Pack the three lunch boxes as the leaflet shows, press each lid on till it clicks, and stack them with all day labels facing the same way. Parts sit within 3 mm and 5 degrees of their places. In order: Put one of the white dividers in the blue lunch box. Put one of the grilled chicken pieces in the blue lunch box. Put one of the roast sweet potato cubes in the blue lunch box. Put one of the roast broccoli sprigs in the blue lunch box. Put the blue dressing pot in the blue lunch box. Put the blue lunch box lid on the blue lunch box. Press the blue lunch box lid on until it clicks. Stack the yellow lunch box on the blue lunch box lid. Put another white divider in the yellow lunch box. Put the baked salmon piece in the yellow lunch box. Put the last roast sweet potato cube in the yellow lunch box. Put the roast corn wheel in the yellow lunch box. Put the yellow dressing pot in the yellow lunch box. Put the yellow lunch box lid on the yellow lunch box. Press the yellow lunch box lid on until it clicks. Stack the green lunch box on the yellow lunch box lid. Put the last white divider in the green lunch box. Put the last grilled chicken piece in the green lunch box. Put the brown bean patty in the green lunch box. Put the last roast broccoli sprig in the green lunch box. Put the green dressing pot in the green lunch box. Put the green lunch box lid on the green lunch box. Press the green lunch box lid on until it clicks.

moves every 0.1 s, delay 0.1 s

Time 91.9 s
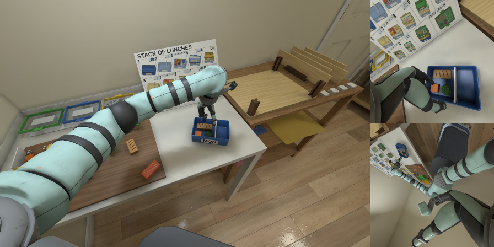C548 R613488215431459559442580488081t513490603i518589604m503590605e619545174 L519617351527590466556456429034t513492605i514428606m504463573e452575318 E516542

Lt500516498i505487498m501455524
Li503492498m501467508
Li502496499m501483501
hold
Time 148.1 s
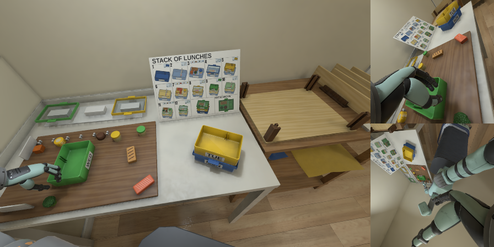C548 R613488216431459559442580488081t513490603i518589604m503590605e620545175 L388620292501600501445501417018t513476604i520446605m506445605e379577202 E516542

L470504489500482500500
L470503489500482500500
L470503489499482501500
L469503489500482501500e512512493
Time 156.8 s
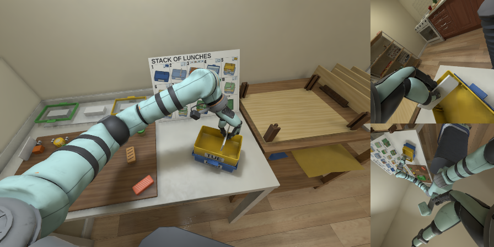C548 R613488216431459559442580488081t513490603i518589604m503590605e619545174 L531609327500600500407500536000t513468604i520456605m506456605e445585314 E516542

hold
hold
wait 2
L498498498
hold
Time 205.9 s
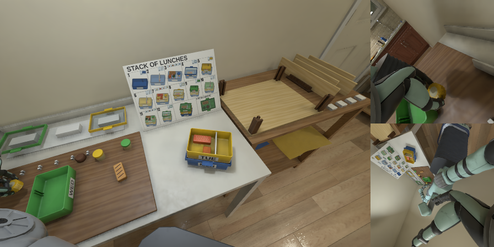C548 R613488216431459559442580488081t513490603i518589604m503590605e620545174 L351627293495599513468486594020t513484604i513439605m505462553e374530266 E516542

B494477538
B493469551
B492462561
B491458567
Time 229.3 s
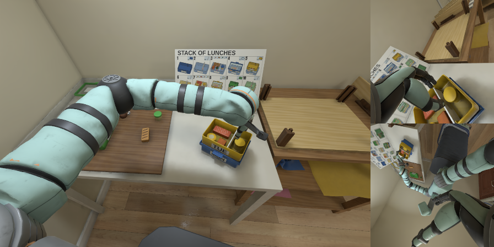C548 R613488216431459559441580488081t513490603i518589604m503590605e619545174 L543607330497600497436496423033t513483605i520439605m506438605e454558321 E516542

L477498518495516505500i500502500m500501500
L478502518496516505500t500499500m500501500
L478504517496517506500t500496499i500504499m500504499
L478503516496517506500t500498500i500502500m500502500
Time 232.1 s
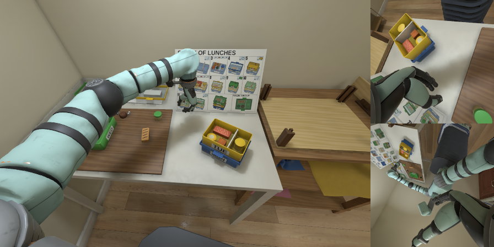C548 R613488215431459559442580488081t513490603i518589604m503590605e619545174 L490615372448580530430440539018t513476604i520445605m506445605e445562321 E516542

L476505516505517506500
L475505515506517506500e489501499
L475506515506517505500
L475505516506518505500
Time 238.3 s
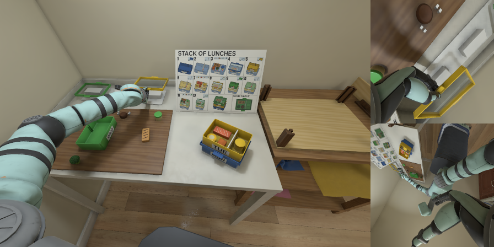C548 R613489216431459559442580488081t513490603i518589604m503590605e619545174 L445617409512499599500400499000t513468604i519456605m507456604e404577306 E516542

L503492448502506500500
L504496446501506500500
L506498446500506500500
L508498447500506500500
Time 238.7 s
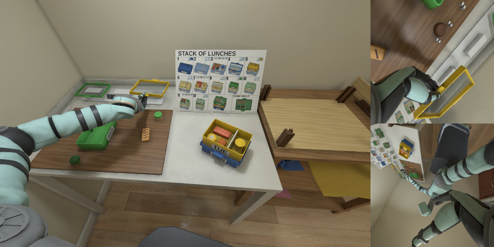C548 R613489216431459559442580488081t513490603i518589604m503590605e619545174 L448614388520494598499400495000t513468604i519456605m507456604e390575296 E516542

L515499450500506500500
L522499453500506500500
L529499456500506500500
L534499459500506500500
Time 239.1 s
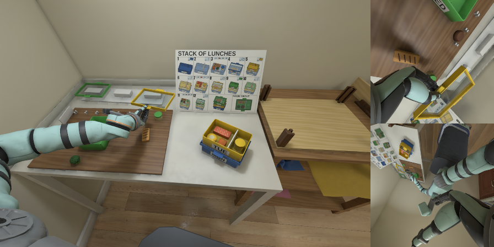C548 R613489216431459559442580488081t513490603i518589604m503590605e619545174 L454613366528494596498400495000t513468604i519456605m507456604e383574288 E516542

L538499462500506500500
L540498464500505500500
L542498467500505500500
L544498470500506500500
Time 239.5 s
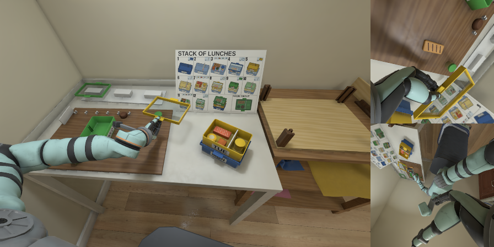C548 R613489216431459559442580488081t513490603i518589604m503590605e619545174 L471613349536495593498400495000t513468604i519456605m507456604e388583290 E516542

L545498471500506500500
L545497472500506500500
L546498474500506499500
L547498475500506499500
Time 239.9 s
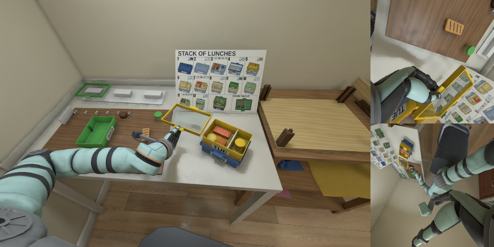C548 R613489216431459559442580488081t513490603i518589604m503590605e619545174 L491613337544495590498400496000t513468604i519456605m507456604e402596294 E516542

L547498476500506500500
L546498478500506500500
L540498481500506500500
L534498483500505499500
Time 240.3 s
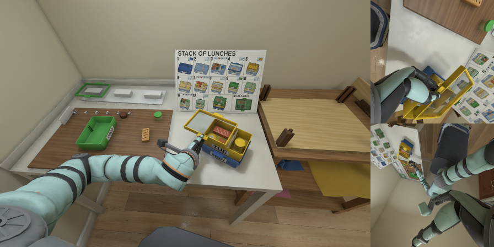C548 R613489216431459559441580488081t513490603i518589604m503590605e619545174 L512613327551495586497400496000t513468604i519456605m507456604e422607296 E516542

L525498488500503499500
L515498492500502500500t502477489i499507497
L506498496
hold
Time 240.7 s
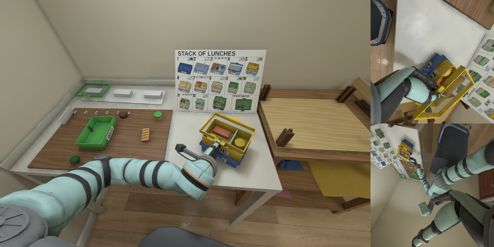C548 R613489216431459559441580488081t513490603i518589604m503590605e619545174 L524612321555495583497400496000t513468604i519456605m507456604e434610296 E516542

hold
hold
L499503499503499498500
L500508498505497497500
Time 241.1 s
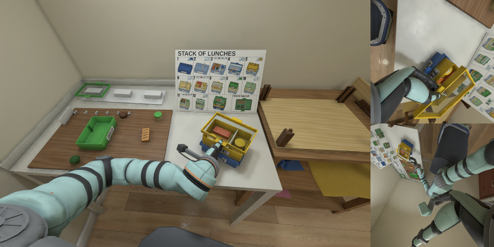C548 R613489216431459559442580488081t513490603i518589604m503590605e619545174 L525612321556495583497400496000t513468604i520456605m507456604e434610296 E516542

L499509498505497497500
L499509498505498497500
L499508498
L499507499
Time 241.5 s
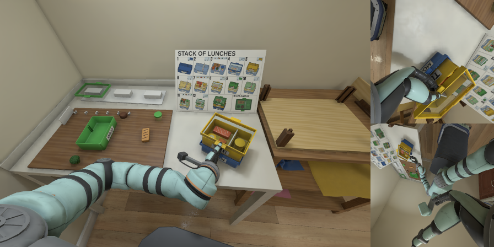C548 R613489216431459559441580488081t513490603i518589604m503590605e619545174 L525616320552487584493401489000t513468604i520456605m507456604e434611295 E516542

L499503500
L499500501
L500498501499499501500i498506498
L500498500497499502500
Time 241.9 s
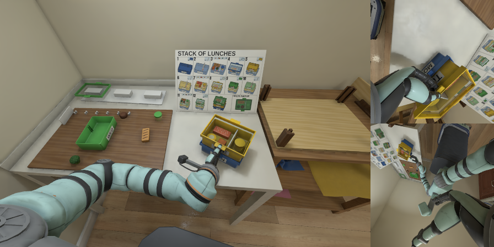C548 R613489216431459559442580488081t513490603i518589604m503590605e619545174 L525619321552486584493401488000t513468604i520456605m507456604e433611294 E516542

L499498500496500502500
L499497500497500502500
L499498500498500502500
hold
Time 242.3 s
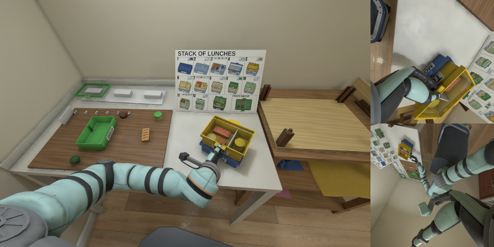C548 R613489216431459559441580488081t513490603i518589604m503590605e619545174 L525618321552492585496400493000t513468604i520456605m507456604e435612294 E516542

hold
Lt502482493i499505498m497508497
Lt501494498i500502499m499503499
Lt500501500i500499500m501500500
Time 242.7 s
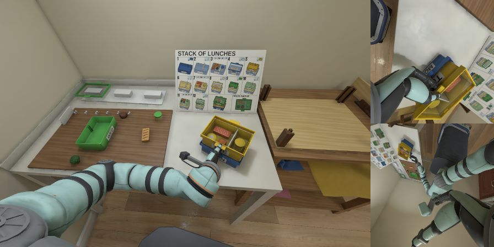C548 R613489216431459559442580488081t513490603i518589604m503590605e619545174 L525619321552493585497400494000t513468604i520456605m507456604e435612294 E516542

Lt500501500m501498500
Lt500501499i500497500m501497499
Lt500501499i500497500
Lt500505499i500493500m501493500
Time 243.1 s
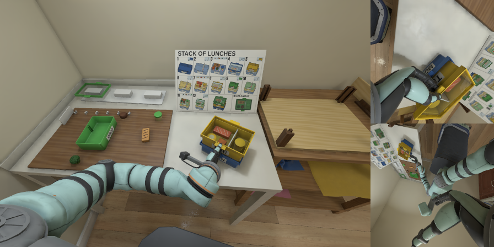C548 R613489216431459559442580488081t513490603i518589604m503590605e619545174 L525619321552493585497400494004t513471605i520455605m507454604e435612294 E516542

Lt500504500i500492500m500494501
Li500492500m499495501
Li500495501
L498498498i500499500m498498501
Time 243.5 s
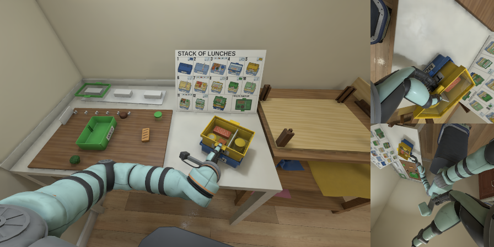C548 R613489216431459559442580488081t513490603i518589604m503590605e619545174 L525619321552493585497400494014t513474604i520447605m507449604e435612294 E516542

L494496491i500501500m498498501
L490492484i500502500
L492482488499500500500
L497474497498500501500t500498500m500502500
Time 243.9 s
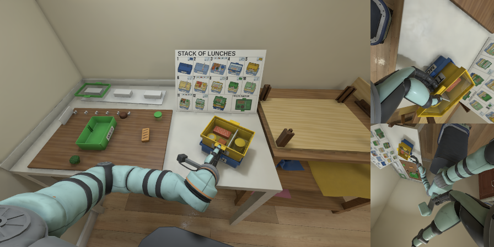C548 R613489216431459559441580488081t513490603i518589604m503590605e619545174 L523617317552493585497400494016t513475604i520446605m505447605e434613292 E516542

L503477505493500505500t500496500i500504500m500505500
L507484510488500508500i500505500
L508490513485500509500t500497500
L508493514484500509500t500499500i500501500m500501500
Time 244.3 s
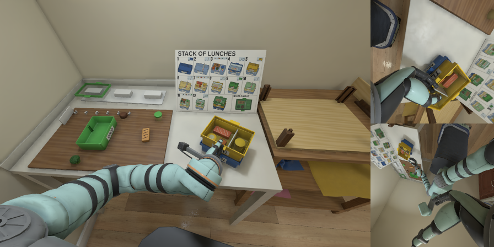C548 R613489216431459559442580488081t513490603i518589604m503590605e619545174 L524609319552506585504400505010t513472604i520449605m505450605e441614291 E516542

L508494514484500509500t500492498i500504499m500504499e529489510
L509495514485500509500t500499500i500501500m501500500e523477523
L509495515485499509500t500493498i499504499m500504499e517469530
L509496515484499509500t499502501i500499500m500499500e513462533
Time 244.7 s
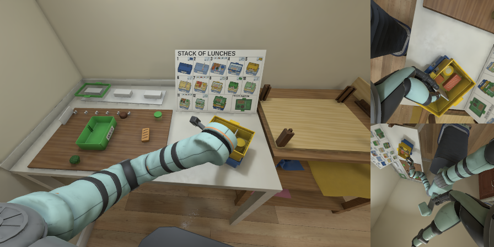C548 R613489216431459559441580488081t513490603i518589604m503590605e619545174 L528608325550533580518406528002t513467603i520453605m505453605e453610296 E516542

L509497515484500509500t500497499i500502499m500502499e511460531
L508497514484500509500t500503502i501498501m500498501e512462524
L507498513486500508500t500502501e514471515
L506501510488500507500
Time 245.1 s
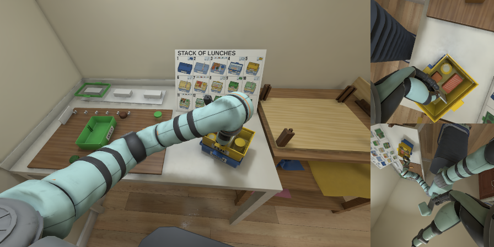C548 R613489216431459559441580488081t513490603i518589604m503590605e619545174 L532608332542558570530419550000t513466603i520454605m505454604e459593308 E516542

L504504506491501505500
L501506503495501502500
L499508501498500501500
L499509500e500503498
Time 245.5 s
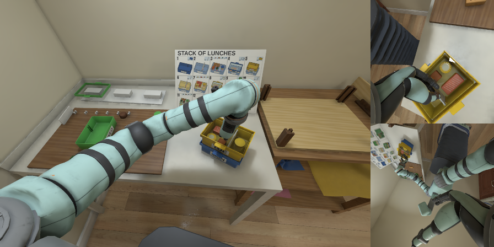C548 R613489216431459559441580488081t513490603i518589604m503590605e619545174 L535610335537570561537429560004t513469604i520452606m505452605e463588310 E516542

L499509499e498502499
L499508499e498502500
L499507499e499503499
L499508501
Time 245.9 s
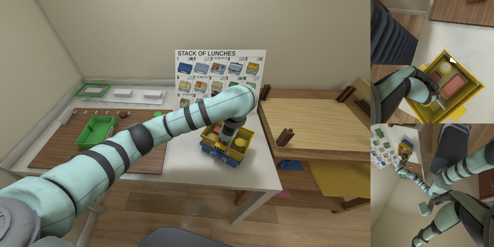C548 R613489216431459559442580488081t513490603i518589604m503590605e619545174 L535614335537571560537429560003t513469604i520452606m505456604e463588310 E516542

Lm501493503
L500503502m501490504
L500490502i501496501m501488505
L500475503i501495501m501487505
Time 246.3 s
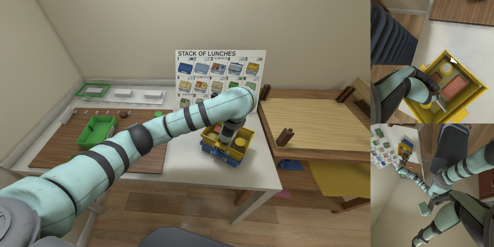C548 R613489216431459559442580488081t513490603i518589604m503590605e619545175 L535615335537571560537429561000t513469604i520455605m505460602e463589310 E516542

L499464501i500498500m501493502
L498460498i499500500m500501500
L498466497i500501500m500504499
L498475499i500501500
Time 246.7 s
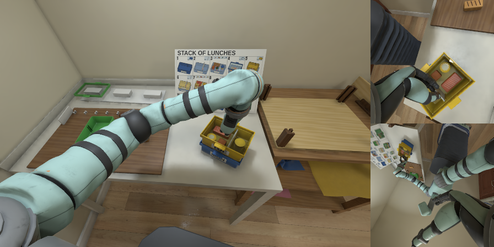C548 R613488216431459559441580487081t513490603i518589604m503590605e619545173 L535602335537571560537429560007t513469604i520451605m506448606e462578314 E516542

L499487500
hold
hold
hold
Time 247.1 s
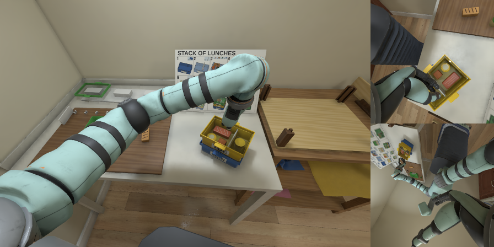C548 R613489216431459559441580488081t513490603i518589604m503590605e619545174 L535596335537571560537429560005t513469604i520452605m506452606e462573316 E516542

hold
Lt500507502i501490502m500497501
L499498499t499527502i501469500m500480502
Lt498546495i501453493m499457496
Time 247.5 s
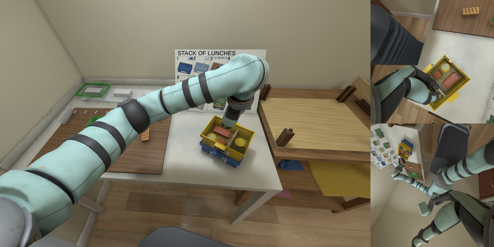C548 R613488216431459559442580488081t513490603i518589604m503590605e619545174 L535596335537571560537429560007t513470605i520450606m506451606e462573316 E516542

Lt500551487i498451485m498448488
Lt499539484i497468486m497457484
Lt501523486i496484491
Li498492494m499489493
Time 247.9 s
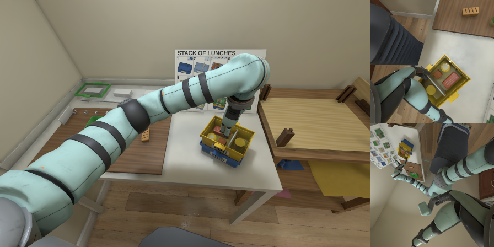C548 R613489216431459559441580488081t513490603i518589604m503590605e619545174 L535596335537571560537429560081t512521598i520398596m504401598e462572316 E516542

Lt501504496m500496497
Lt501499501i500499500m500501501
L497496500498498498500t500497502i500504503m500502501
L495493500497495496500t500499502i500502502m500502502e497502500
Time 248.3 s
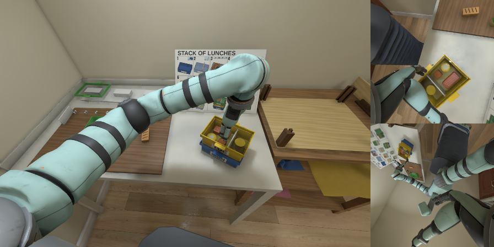C548 R613489216431459559442580488081t513490603i518589604m503590605e619545174 L535596335537571560537429560081t513531590i518391591m503390592e462572316 E516542

L491493500495492494500t500496503i500504502m500502501e492505501
L486495501493489492500t500500501i500499499m500500501
L483499502492488491500t500500499
L482501503491487491500
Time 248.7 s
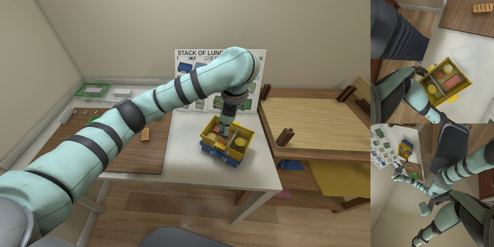C548 R613488216431459559441580488081t513490603i518589604m503590605e619545174 L531594335536572559523432569081t513527593i518395593m503393593e458574317 E516542

L481502503491487491500t500501499
L482502502491487491500
L482503502491486491500
L482503502491486491500
